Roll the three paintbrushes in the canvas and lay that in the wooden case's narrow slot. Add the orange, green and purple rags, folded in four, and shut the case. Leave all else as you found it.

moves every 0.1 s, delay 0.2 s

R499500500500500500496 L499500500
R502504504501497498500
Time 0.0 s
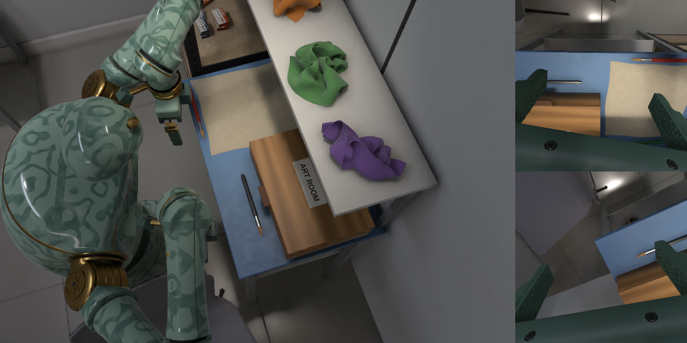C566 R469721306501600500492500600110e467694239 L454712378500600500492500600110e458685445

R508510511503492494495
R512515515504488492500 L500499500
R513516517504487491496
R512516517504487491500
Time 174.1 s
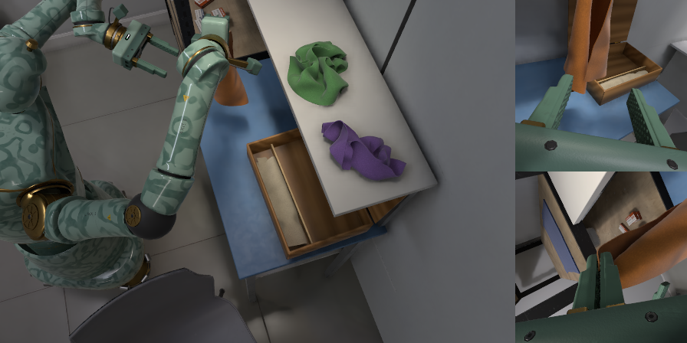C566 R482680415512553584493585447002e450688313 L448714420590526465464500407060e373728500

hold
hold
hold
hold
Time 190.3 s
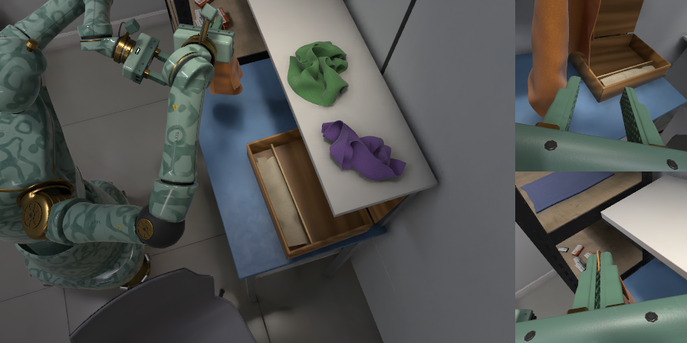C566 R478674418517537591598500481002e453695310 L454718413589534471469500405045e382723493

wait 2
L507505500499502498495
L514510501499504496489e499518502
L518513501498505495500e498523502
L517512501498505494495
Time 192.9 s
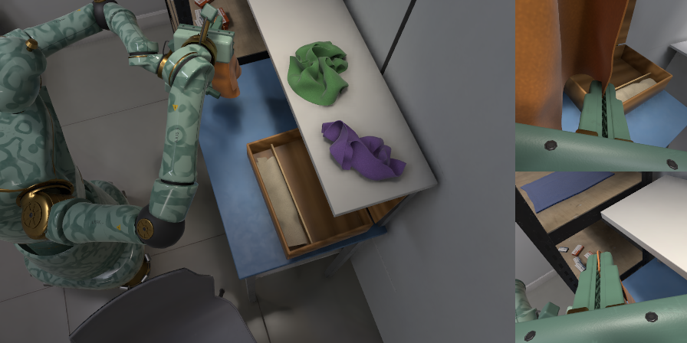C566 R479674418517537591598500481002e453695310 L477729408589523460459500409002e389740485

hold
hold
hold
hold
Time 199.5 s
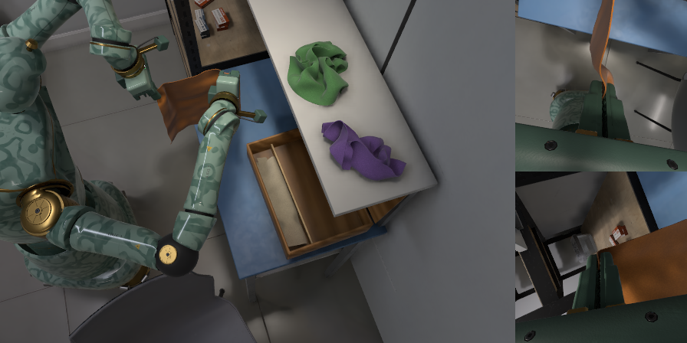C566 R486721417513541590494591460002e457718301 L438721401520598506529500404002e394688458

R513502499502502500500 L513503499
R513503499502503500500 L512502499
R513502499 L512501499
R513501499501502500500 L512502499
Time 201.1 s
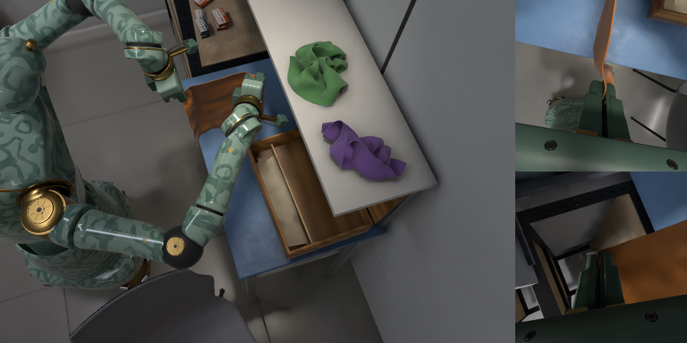C566 R502725418520538590492593463002e459722306 L453726403520598506529500404002e398691452

R496505512498499501500e502495510 L496505512
R495508514497499500500 L495508514
R494509514496499500500 L494509514
R494509514496499501500 L494508514
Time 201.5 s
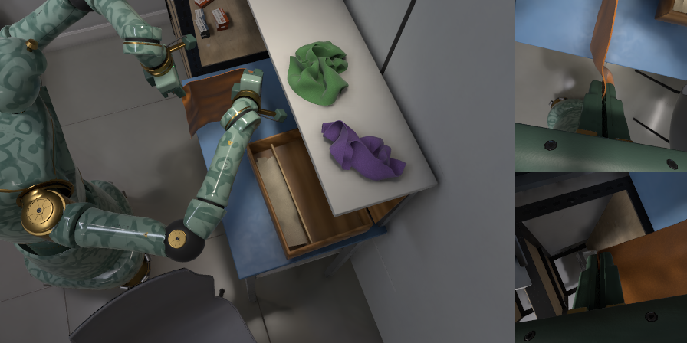C566 R501727423519540590491592461002e460721309 L452727407520598506529500404002e397692457

R494509514497499501500 L494508514
R495510514497499501500 L495509515
R495510514497499500500 L495509515
R495509514496499500500 L495509515
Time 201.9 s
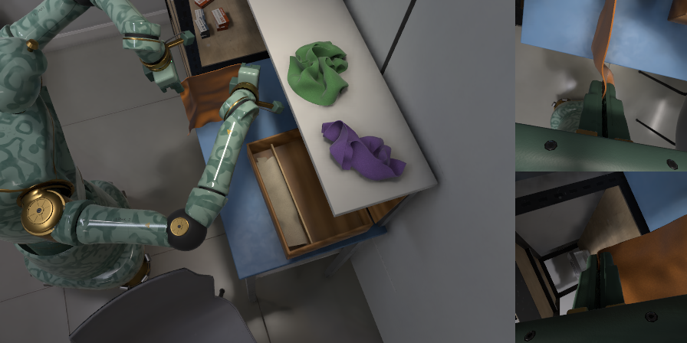C566 R499731429517545588491589456002e461720315 L450731413520598506529500404002e395695464

R494509514496500501500 L494509515
R495509514497500501500 L494509514
R495511513497499500500 L495510512
R496512511496499500500 L496511511
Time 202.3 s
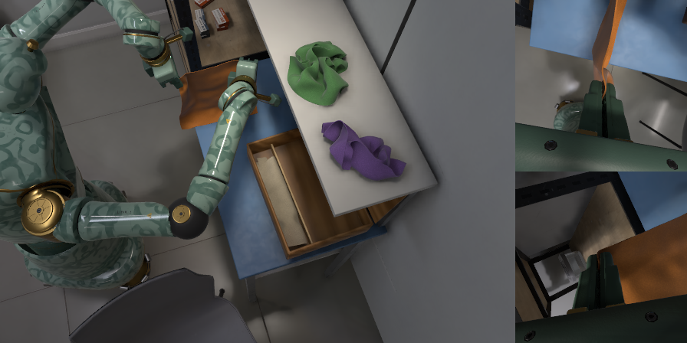C566 R497736435516549585491587451002e462719321 L448735420520598506529500404002e393698470

R496513511496499501500 L496512510
R496513510496499501500 L495513510e498513511
R495514511496499500500 L496513510
R496513511496499500500 L496512510
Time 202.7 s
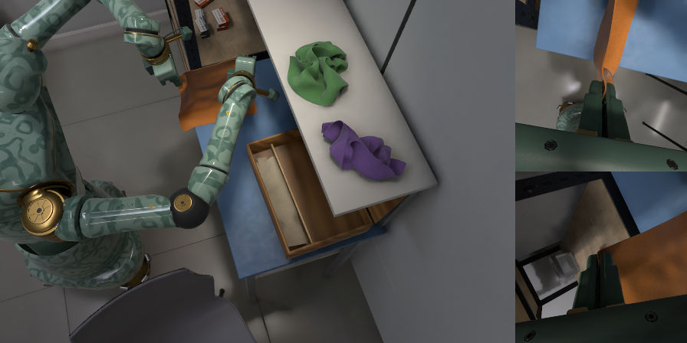C566 R496741440514554583491584447002e462720327 L447741424520598506529500404002e392701476

R496514511496499501500 L496512510
R496513510496499501500 L496513510
R495513510495499500500 L496513510
R496513510495499500500 L496512511
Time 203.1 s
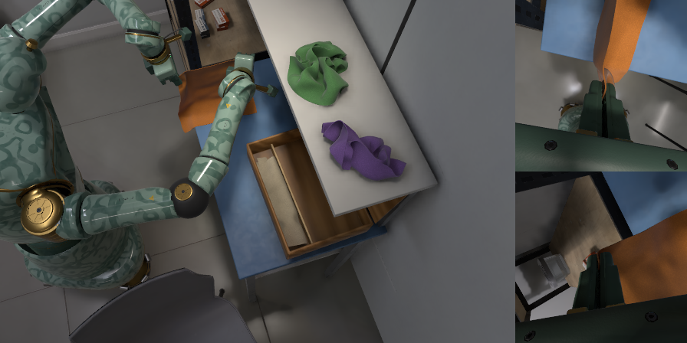C566 R494747445512559580491581442002e461721333 L445746429520598506529500404002e390705480

R496513511496499500500 L495512511
R496513511496499501500 L496512510
R495513510496499501500 L496513509
R496513509496499500500 L496511509
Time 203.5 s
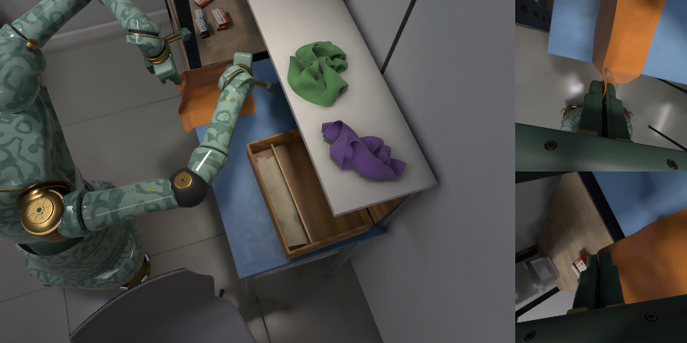C566 R493753449510564576492577437002e461721339 L444752433520598506529500404002e388709484

R498508506 L497507506
R499502502499500500500
R499499500
L499499499
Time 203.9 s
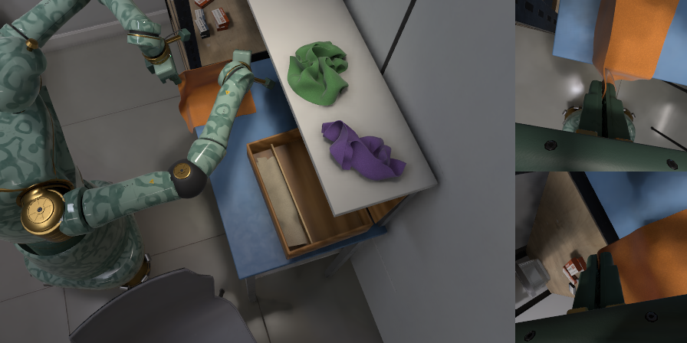C566 R492757453509567574492574433002e459723345 L443756437520598506530500404002e386712488

R499499500
hold
hold
hold
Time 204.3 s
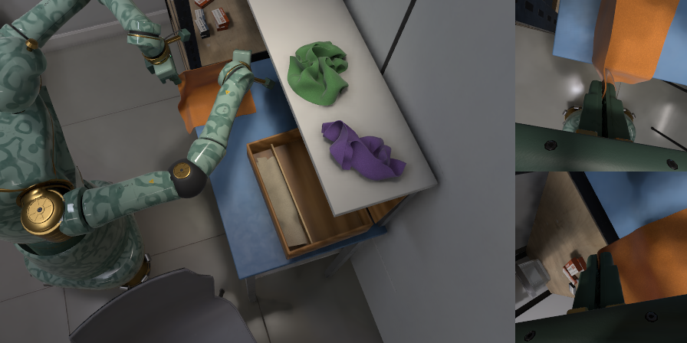C566 R492757453509567574492574433002e459723346 L443756437520598506530500404002e386712488

hold
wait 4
R500503497499499500500 L500504497502500501500
R501507495497498500500 L501508494505500502500
R501509493496498500500 L501510493507500502500
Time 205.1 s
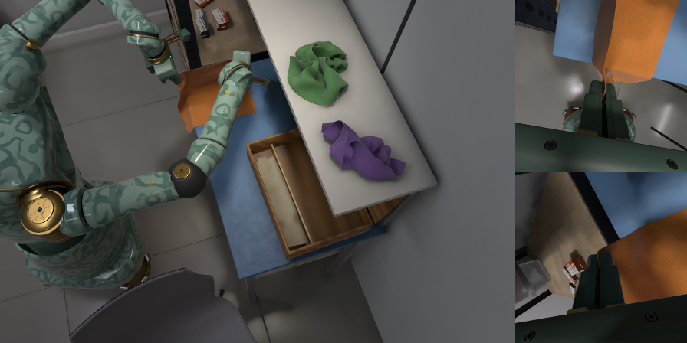C566 R492757453509567574492574433002e459723345 L443756437520598507529500404002e386712488

R501509493496498500500 L501509493507500502500
R501509493496498500500 L500509493506500502500
R501510493496498501500 L501510492506500502500
R501509493496499501500 L501510492506500501500
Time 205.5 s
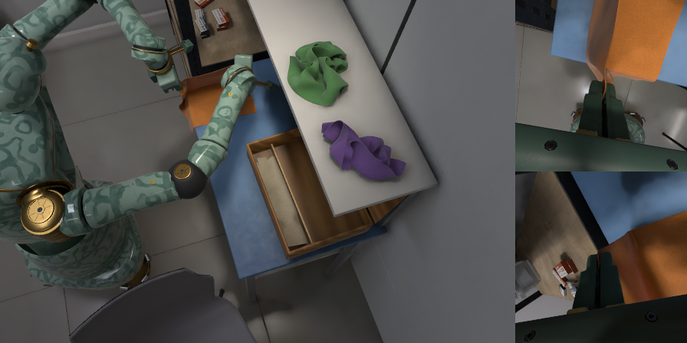C566 R493761450507571570494571429002e459723345 L443760434517597515529510405002e390711483

R501509493496499500500 L501509492507500501500
R501509493496498500500 L500509493507500502500
R501510493496498500500 L501509492506500502500
R502510493496498500500 L501510491506500502500
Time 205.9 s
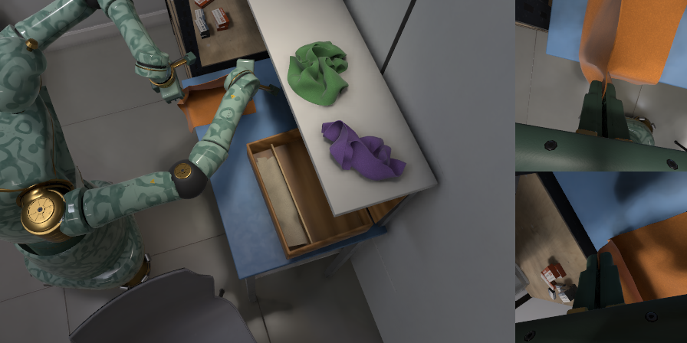C566 R493765447505575566495566425002e459724346 L444765431515596524529520406002e394711477

R502509492496498500500 L501511490506500502500
R502509490497497500500 L502512489506500502500
R503510490497497500500 L502512489506500501500
R503510490497498500500 L502511489506500501500
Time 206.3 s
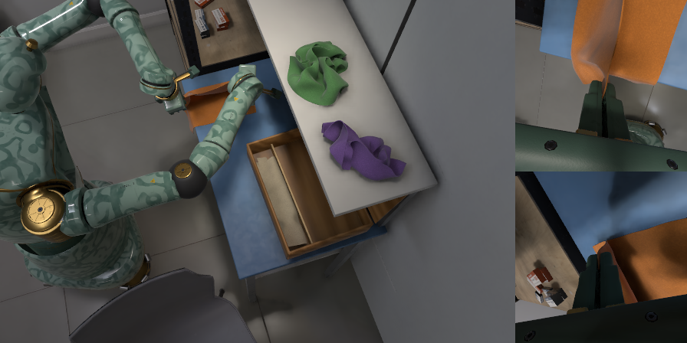C566 R494770444502578562497562422002e459725346 L445769427511594533528528408002e398710470

R502509491497498500500 L502511489506500502500
R502510490497498500500 L502511489506500502500
R502510490497497500500 L502511489505500501500
R502508492497498500500 L501509491504500501500
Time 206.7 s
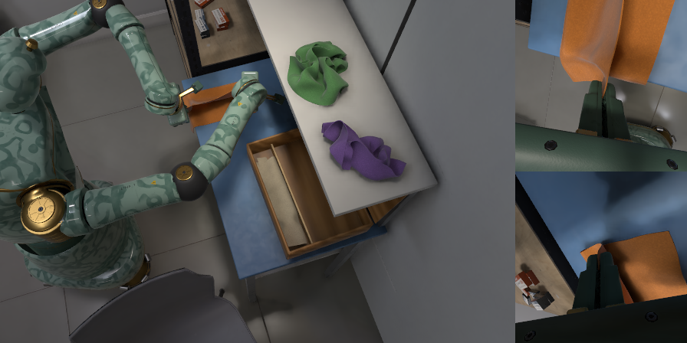C566 R495774440500581559500559419002e460726345 L446774422509591541527537411002e403712461

R501506493 L501507493504500501500
R501505494498499499500 L501505494503501501500
R501505494498499499500 L501505494503501501500
R501504494498499500500 L500505494503500501500
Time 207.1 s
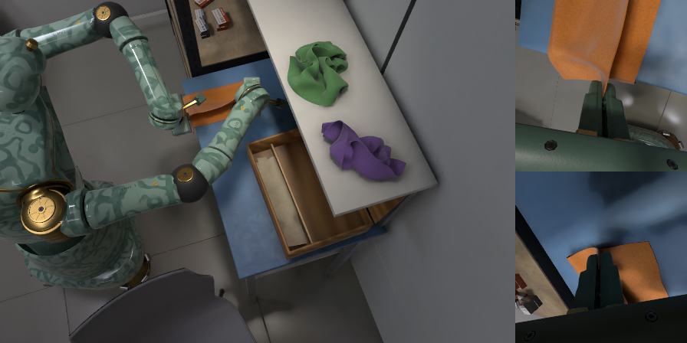C566 R496778437498583556501556417002e460728344 L447778419507588546527543414002e405713454

R501504494 L500504494503500501500
R501502496499500500500 L500502496502500500500
hold
R499499500
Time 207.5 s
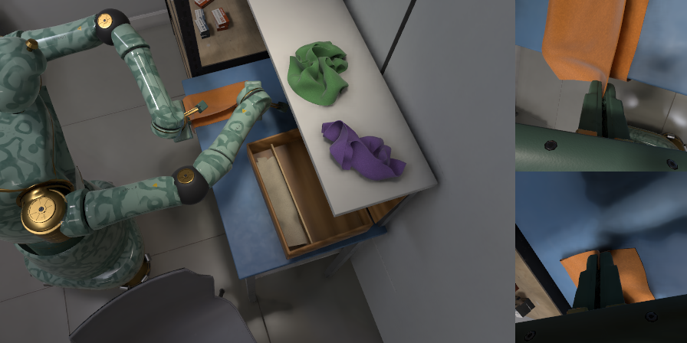C566 R497780434498584555502555416002e460728344 L447780416506587550525547415002e407714449

hold
hold
hold
hold
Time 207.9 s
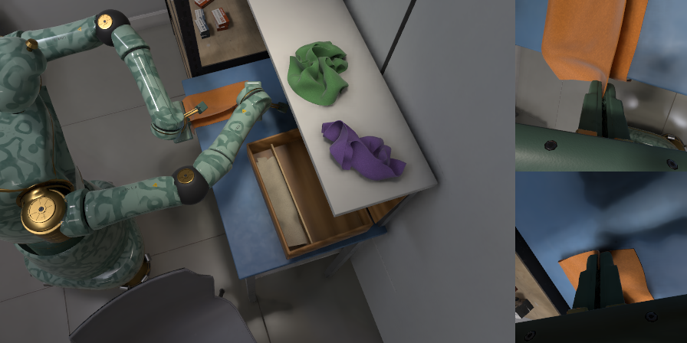C566 R497780434498584554502554416002e460728343 L447780416507586550526547415002e407714448

hold
R499501500
R499502500
R499503500 L500498500
R500503500
R500503500
R500503500
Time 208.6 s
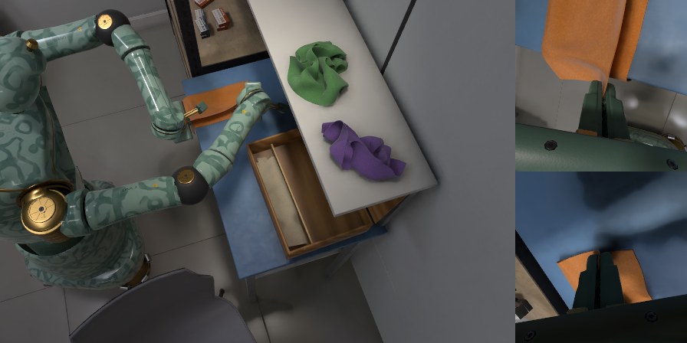C566 R497781434498584554502554416002e460729344 L447780416507586550526547415002e407714448

R502503500 L501499500
R504503501 L504499501
R506503501 L506499502
R506503501 L506500502
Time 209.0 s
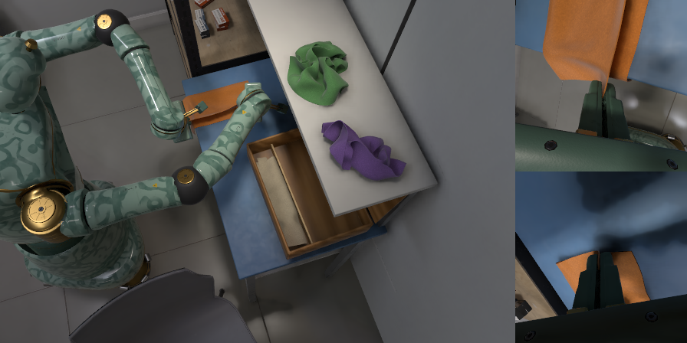C566 R497781435498584555503555416002e460729344 L447780416507586550526547415002e407714448

R506503501 L506500502
R505503502 L505500502
R506503502 L505499502
R506503502 L506499502
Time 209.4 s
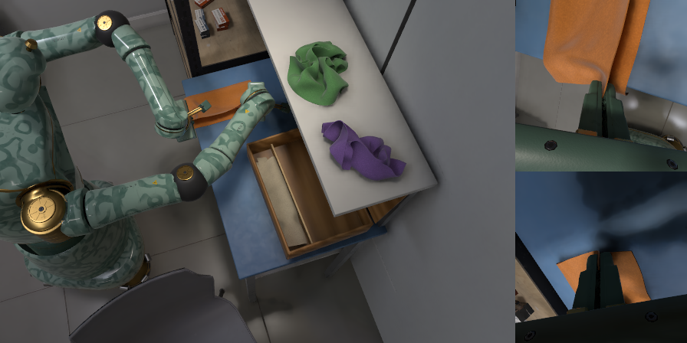C566 R500781435498584555503555416002e459730346 L450780417507586550526547415002e407714447

R506503501 L506499501
R505503501 L505500501
R504503501 L503500501
hold
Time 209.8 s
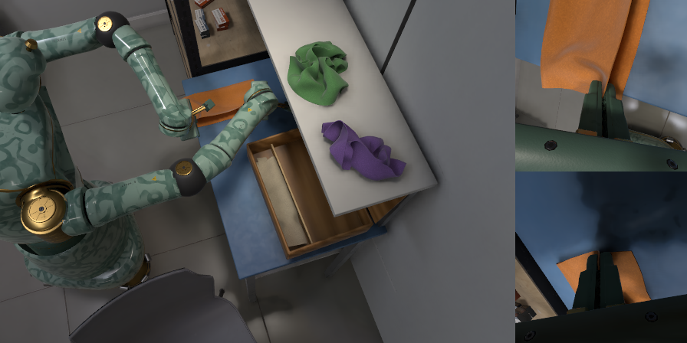C566 R502781436498584555503555416002e458730350 L452780418507586550526547415002e407714447

hold
L500499500
hold
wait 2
R500501500
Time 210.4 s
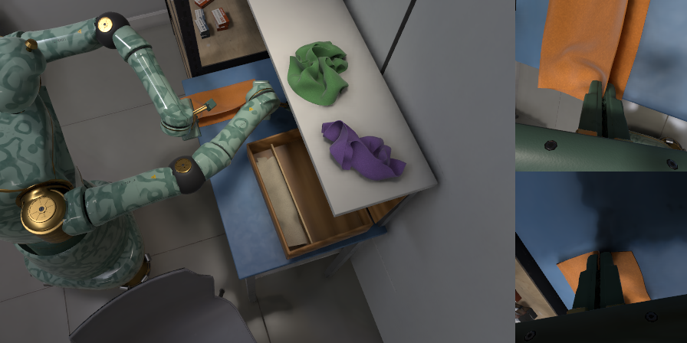C566 R503781436498584555503555416002e458731351 L453780418507586550526547415002e407715447

R500499500
R500497500
R500496499500500500510
R499496499500500500507
hold
R499498500500500500506
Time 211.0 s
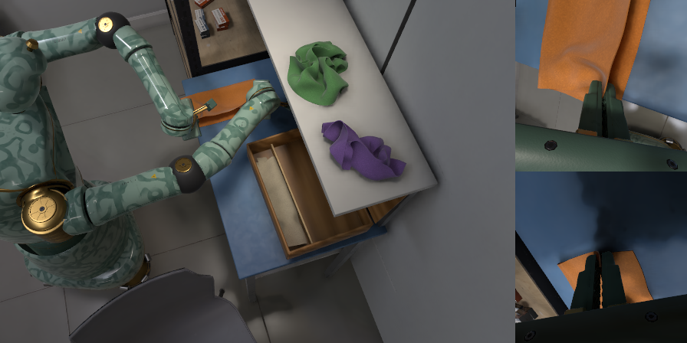C566 R503781436498584554503554416012e458730351 L453780418507586550526547415002e407715447

hold
hold
R500499499
R500494496 L497500499
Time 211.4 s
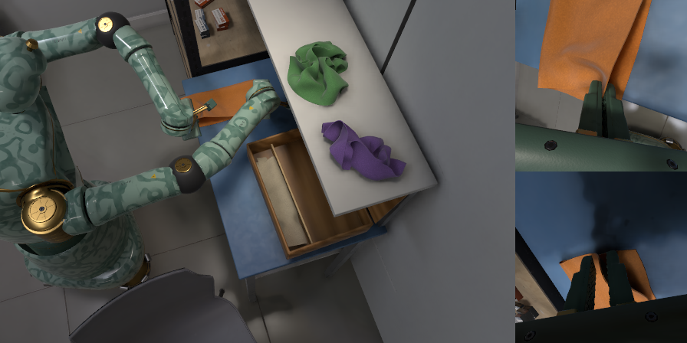C566 R503780436498584554503554416014e458730351 L453780418507586550526547415002e407714447

R500489493500500500504 L495501498
R500485491 L494500498
R500485491 L495500499500500500510
R499486492 L497500499500500500507
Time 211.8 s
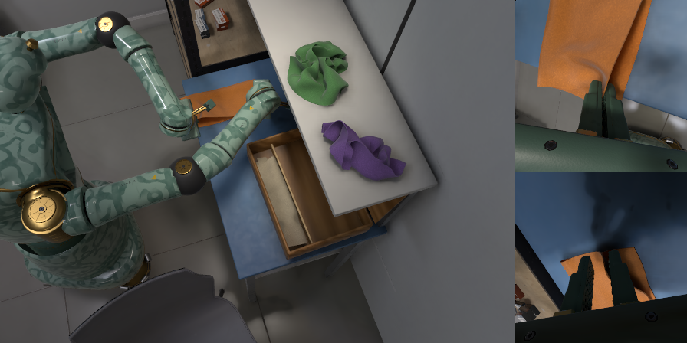C566 R503778435498584554502554416018e459728349 L452780418507586550526547415002e407715447

R500486490500499499504 L498500499500500500512
R499485484500497496500
R498484477500495493500 L499498499500500500505
R498484474500493491500 L499494496
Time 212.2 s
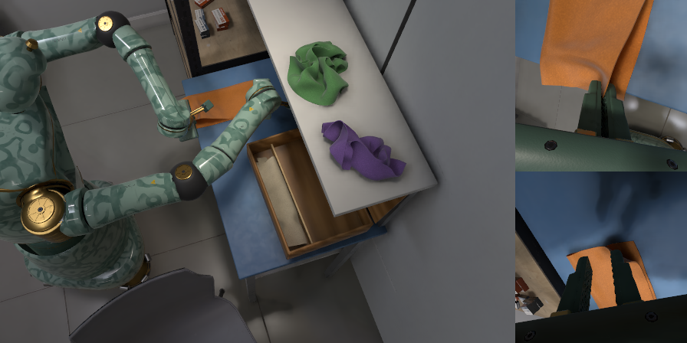C566 R503772431498584554503554416022e460725344 L451780417507587550526547415013e407714447

R498484474500493491504 L499489494500500500503
R497484474500493491500 L499486492
R497484474500493491500 L499485492501499500504
R498484474500493491500 L498486492
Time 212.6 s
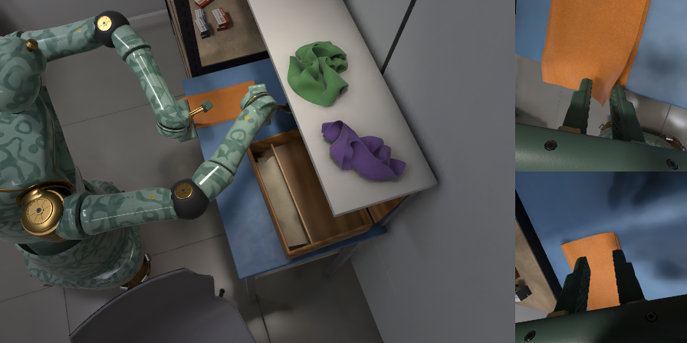C566 R503766421504584554517553417026e462720330 L451778416507587550525547415021e407713446

R498484474500493491504 L498487493500501500500
R498484475500493491500 L497491498501507500500
R497484476500492491500 L496496502503512500504
R495489480497490490500 L495500505504514501500
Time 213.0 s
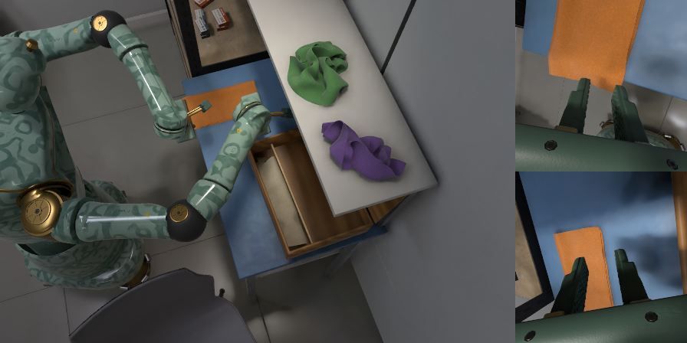C566 R502760410510583555532550419030e461716317 L450773413507586550526547416025e407709443

R492495484494487490503 L496500505504515501500e498499510
R491499487492486490500 L496500506504515500500e497498512
R491499487492485489500 L495500505504515500504
R490498486492485489500 L495499504504515500500
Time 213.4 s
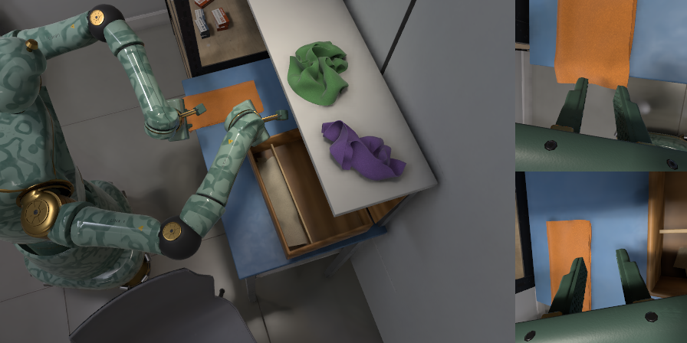C566 R500755402514583553550541423033e459714308 L449772414516584552509551415029e406707446

R490498486492485489503 L495500504503515501500
R491499487492486490500 L496500505503515501500
R491498488492486490500 L496500505504515500503
R492498487492486489500e495490492 L495500504504515500500
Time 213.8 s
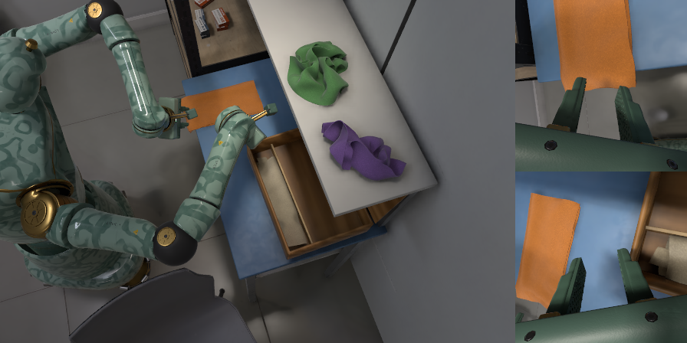C566 R496755396517587547570523433036e457711305 L447772416527581552490556418033e404705451

R491498487492485489503e495489493 L495500504504515500500
R491498487491485489500 L495499504504515500500
R492498487491486490500 L495500504504515501504
R492497487492486489500 L495500504504515501500
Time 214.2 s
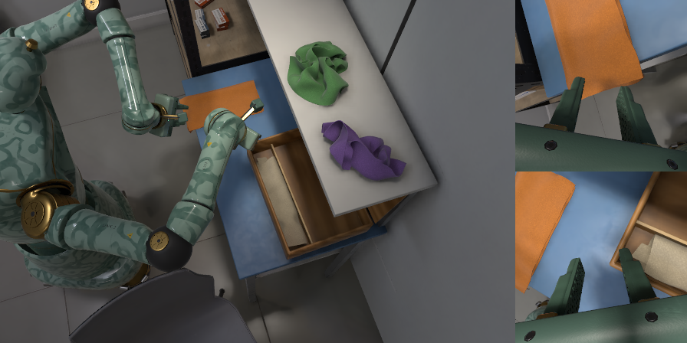C566 R492755391521589540585503447039e455707301 L446772418539578549473560425036e402703455

R491498487492486489503 L495500504503515500500
R491498487492485489500 L495499504503515500500
R492498487492485490500 L495500504504515500504
R492497487492485490500 L495500503504515501500
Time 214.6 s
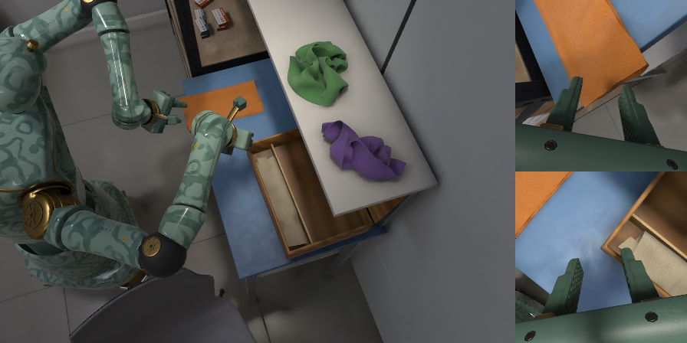C566 R489754386528590534593484467042e453704298 L444773420548576543457564436040e400701460

R492497487492486489504 L495500503504515501500
R492498488492486489500 L495500504504515500500
R492497488492486490500 L494500503504515500504
R492498487492486490500 L494500503503515501500
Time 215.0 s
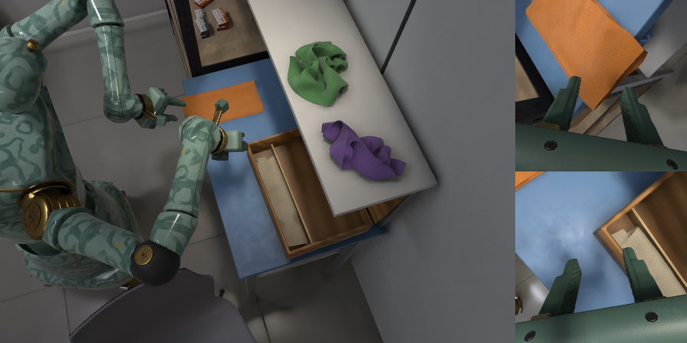C566 R486753380535589530594467490046e450702293 L442773422557574536444567451044e397699465

R492497487492486489503 L494500503503514501500
R491497488492486489500 L495500503504515500500
R491497488492485489500 L495500503504514500500
R492498488492485490500 L496500502502509500500
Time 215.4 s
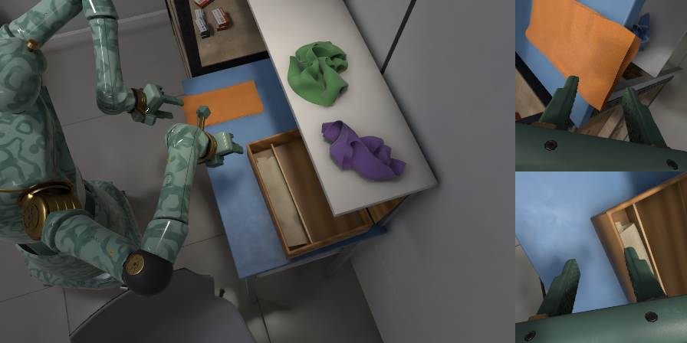C566 R482753375542586528587453514049e447701289 L440773423563573527435568468048e393698471

R493498489492487491500e496507488 L498500501500503500503
R495498493495492494500e499509492
hold
hold
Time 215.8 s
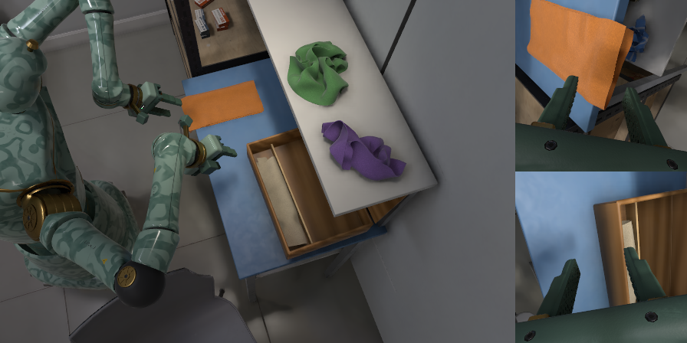C566 R479752370549582528574444537049e445702283 L439773424567572520431570479051e391697474

hold
hold
hold
L504503501500500500510
L509507502500500500519
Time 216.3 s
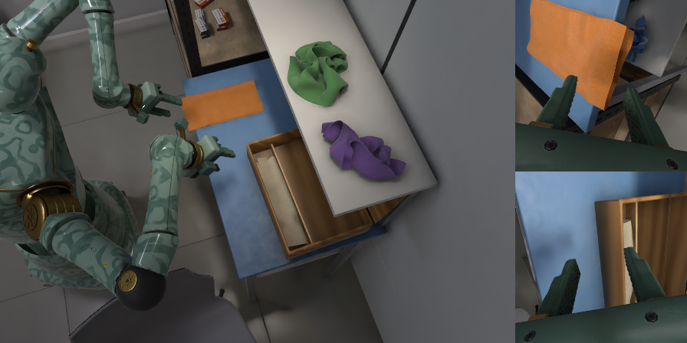C566 R479752370550582528572443539049e445704283 L439773424567572520431569479051e391697474

L511509503
L511510503500500500510
L511509503
L511509503
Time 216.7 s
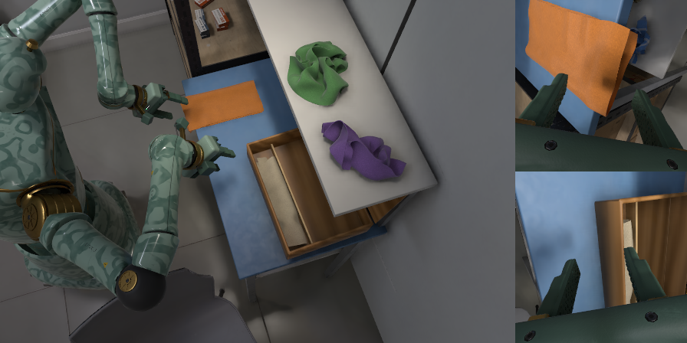C566 R479752370550582528572443539049e445703283 L442776425566572520431569479070e392700475

L511510503
L511512503
L511512503
L511512503
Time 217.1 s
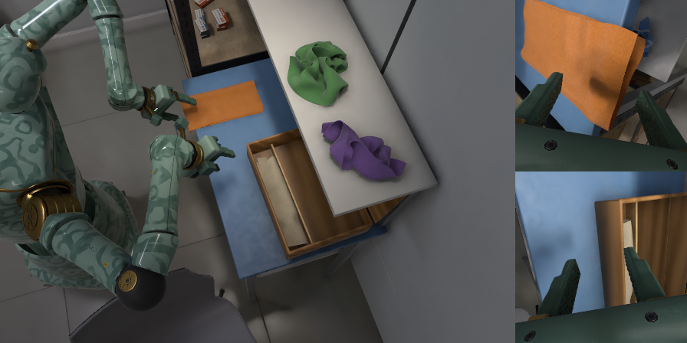C566 R479752370550582528572443539049e445703283 L447780426566572520431569479080e393703475

L511512503
L510510504
L506502502
L502493501
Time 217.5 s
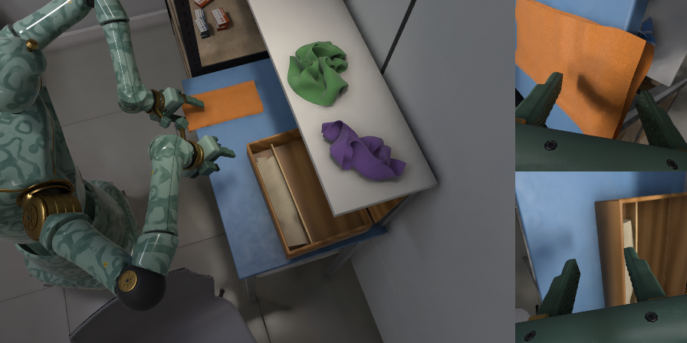C566 R479752370550582528572443539049e445703283 L452785427566572520431569479080e395708475

L501487500
L500487500
L500487500
L500487500
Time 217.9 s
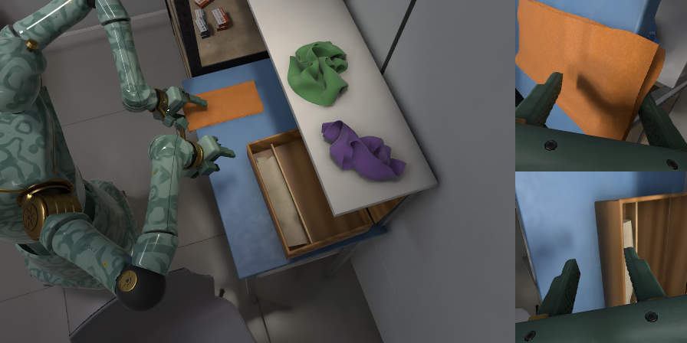C566 R479752370550582528572443539049e445703283 L454784428566572520431569479080e395708475

L500487500
L500489500
L500493500
hold
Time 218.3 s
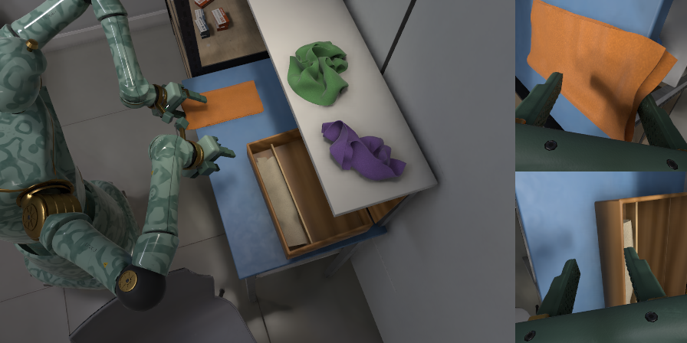C566 R479752370550582528572443539049e445703283 L454779428566572520431569479080e393705476

hold
hold
hold
L498500499500500500489
L496502499500500500477
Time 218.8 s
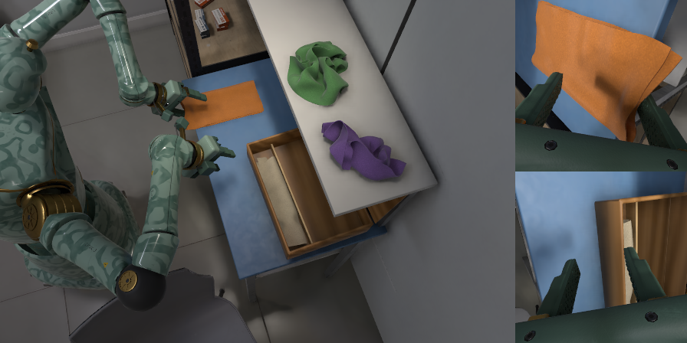C566 R479752370550582528572443539049e445703283 L454777428566572520431569479080e393704476

L495503499
L496503499501500500489
L496502498
L496502498500500500488
